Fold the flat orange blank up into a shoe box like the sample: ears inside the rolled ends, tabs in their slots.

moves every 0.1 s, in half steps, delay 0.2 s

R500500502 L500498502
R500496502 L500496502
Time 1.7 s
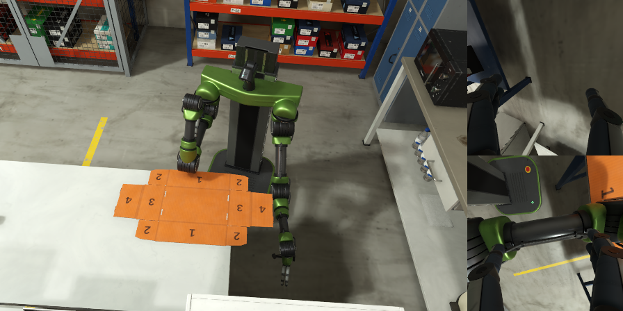C550 R474841579500600500474500404126t500425646i512574647m488574647e463866535 L602986436504588452528545585126t500575645i512426647m488426647e591923534

R500490502e500494500 L500490502e500488498
R498480502e498484500 L500480502e500478498
R498470502e498474500 L500468500e500466498
R499460504e498464500 L500456502e500456498
R500448502e500452500 L500446500e500448498
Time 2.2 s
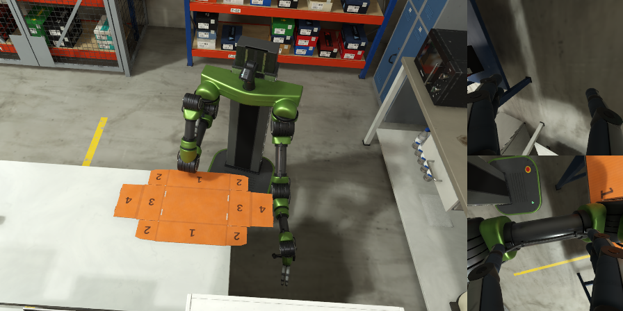C550 R474839579500600500474500404126t500425646i512574647m488574647e463863535 L602984436504588453528545585126t500575645i512426647m488426647e592921534

R500438502e500442500 L498436502e500444498
R500432502e500436498 L498430502e500442498
R498436502e500440500 L498434502e500442498
R499440504e498444500 L500438502e500442498
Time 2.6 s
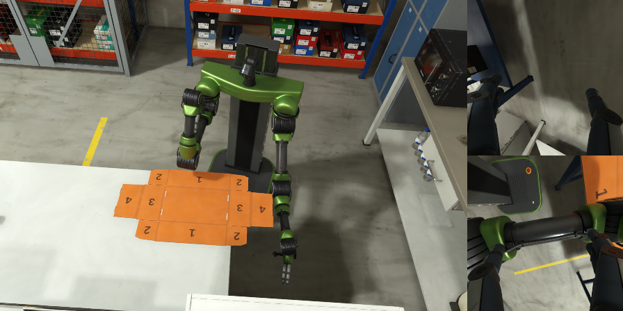C550 R474831579500600500474500404126t500425646i512574647m488574647e463854535 L602976436504588452528545585126t500575645i512426647m488426647e591913534

R499444504e498448500 L500442500e500442498
R500444502e500448500 L500442500e500442498
R500446502e500450500 L500444500e500442498
R500444502e500448500 L500442502e500442498
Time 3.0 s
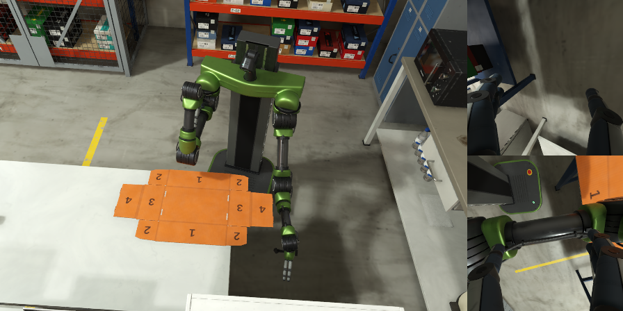C550 R473821579500600500474500404126t500425646i512574647m488574647e463845534 L602966436504588453528545585126t500575645i512426647m488426647e591904534

R500446502e500450500 L500444502e500442498
R498446502e500450500 L500444502e500442498
R498444502e500448500 L500442502e500442498
R499444504e498448500 L500444502e500442498
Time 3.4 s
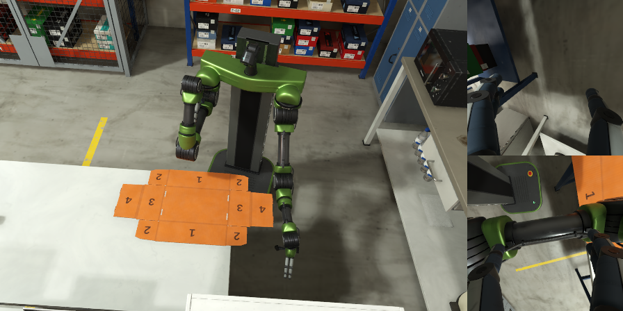C550 R474812579500600500474500404126t500425646i512574647m488574647e463836534 L602957436504588453528545585126t500575645i512426647m488426647e592895534

R501442504e500446500 L500440502e500442498
R501444504e500448500 L498442502e500442498
R500446502e500450500 L498444502e500442498
R498446502e500450500 L498444502e499442496
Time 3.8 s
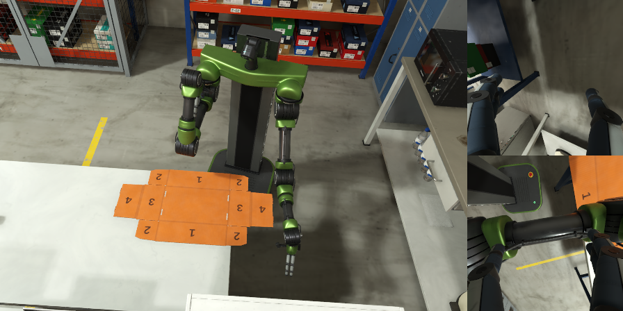C550 R474803579500600500474500404126t500425646i512574647m488574647e463827534 L602948436504588453528545585126t500575645i512426647m488426647e592886534

R498448502e498452500 L500446502e499442496
R498446502e498450500 L500444502e499442496
R500444502e500448500 L500442502e499442496
R500444502e500448500 L500442502e499442496
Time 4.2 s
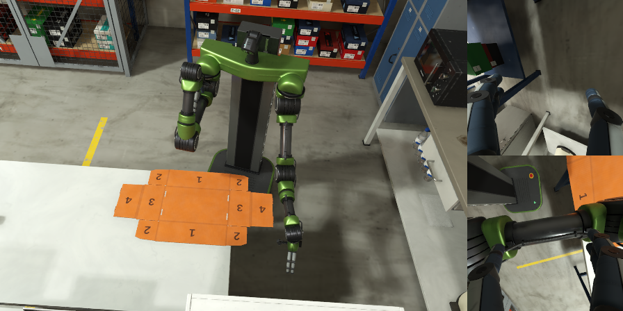C550 R474794579500600500474500404126t500425646i512574647m488574647e463818535 L602939436504588453528545585126t500575645i512426647m488426647e592878534

R501444504e500448500 L500442502e499442496
R499444504e500448500 L500442502e499442496
R499446504e498450500 L500444502e499442496
R498446502e498450500 L498444500e499442496
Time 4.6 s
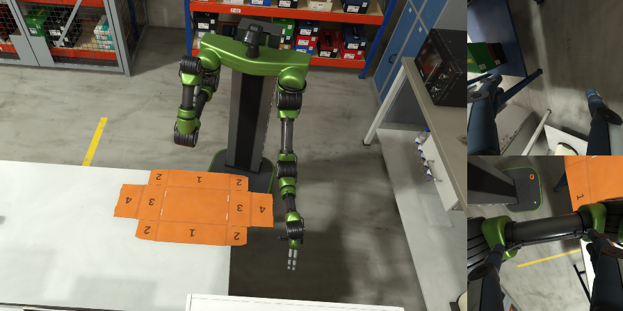C550 R474786579500600500474500404126t500425646i512574647m488574647e463809534 L602930436504588453528545585126t500575645i512426647m488426647e592869534

R500446502e500452500 L498446502e499442496
R500448502e500452500 L498446502e499442496
R500454502e500458502 L500452502e499440496
R499464504e500468502 L500460502e499448496
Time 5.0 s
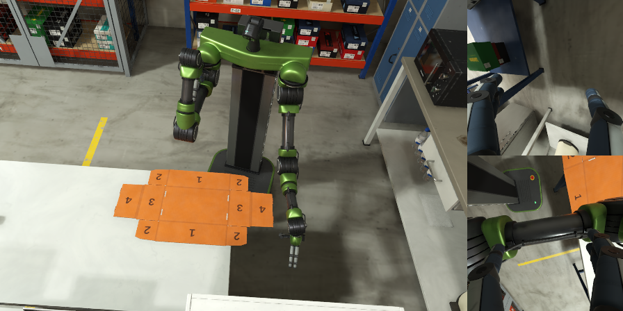C550 R474777579500600500474500404126t500425646i512574647m488574647e463801534 L602922436504588453528545585126t500575645i512426647m488426647e592860534

R499474504 L500472502e499462496
hold
hold
R500496502
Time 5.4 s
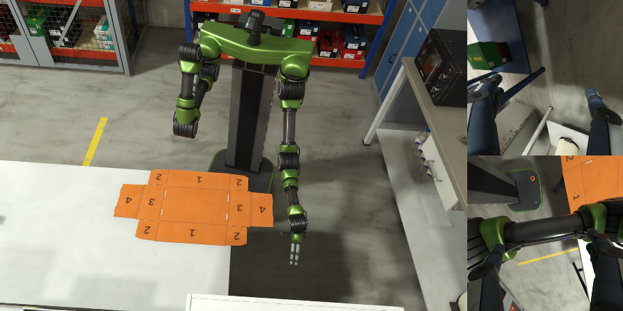C550 R474771579500600500474500404126t500425646i512574647m488574647e463796535 L602916436504588453528545585126t500575645i512426647m488426647e592854534

hold
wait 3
R498494502 L500492502
R498486502e498490500 L500484502e499484496
R498476502e498480500 L500474502e499472496
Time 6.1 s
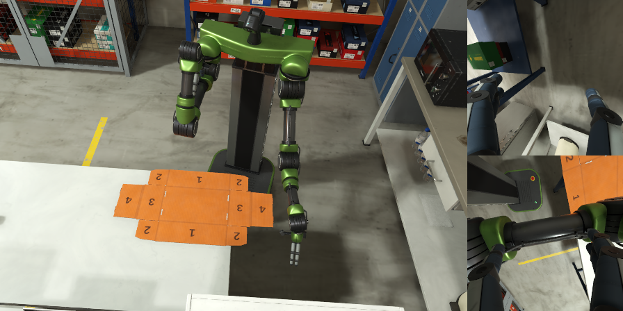C550 R474771579500600500474500404126t500425646i512574647m488574647e463796535 L602916436504588453528545585126t500575645i512426647m488426647e592853534

R499464504e500468502 L498462502e499458496
R501454504e500460500 L498452502e499450496
R501444504e500448500 L498442502e499446496
R500434502e500438500 L500432502e499444496
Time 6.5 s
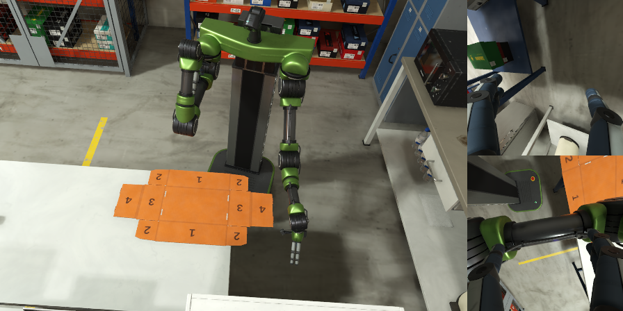C550 R474767579500600500474500404126t500425646i512574647m488574647e463791535 L602912436504588453528545585126t500575645i512426647m488426647e592849534

R498436502e498440500 L500434502e499444496
R498440502e498446500 L500438502e499444496
R499446504e498450500 L500444502e499444496
R499448504e500452500 L498446502e499444496
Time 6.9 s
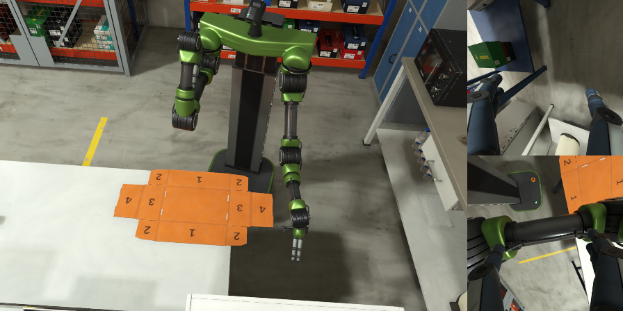C550 R474757579500600500474500404126t500425646i512574647m488574647e463781534 L602902436504588453528545585126t500575645i512426647m488426647e592840534

R501448504e500452500 L498444502e499444496
R501448504e500452500 L498446502e499444496
R501448504e500452500 L500446502e499444496
R498448502e500454500 L500448502e499444496
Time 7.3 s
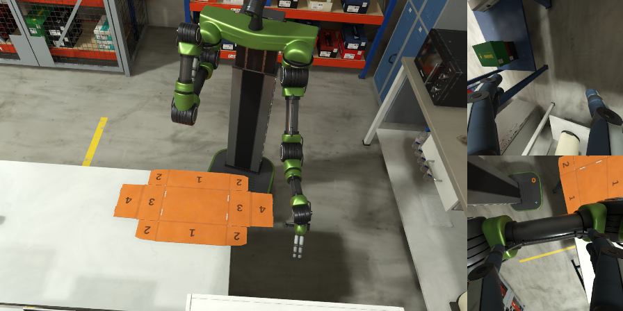C550 R474748579500600500474500404126t500425646i512574647m488574647e463772534 L602893436504588453528545585126t500575645i512426647m488426647e591832534

R498448502e498454500 L500446502e499444496
R498448502e498454500 L500446502e499444496
R499448504e500452500 L500446502e499444496
R501448504e500452500 L500446502e499444496
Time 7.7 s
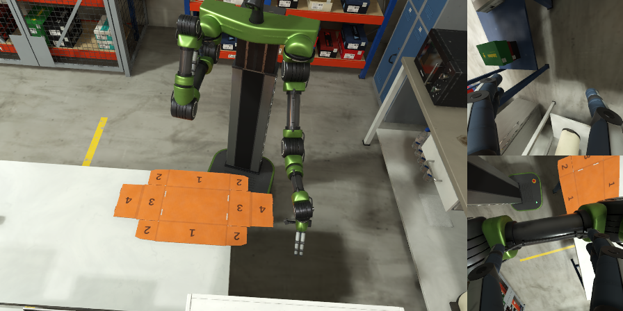C550 R474740579500600500474500404126t500425646i512574647m488574647e463764534 L602885436504588453528545585126t500575645i512426647m488426647e592823534

R501448504e500452500 L498446502e499444496
R501446504e500450500 L498442502e499444496
R499446504e498450500 L499444504e499444496
R498446502e498452500 L501444504e499442496
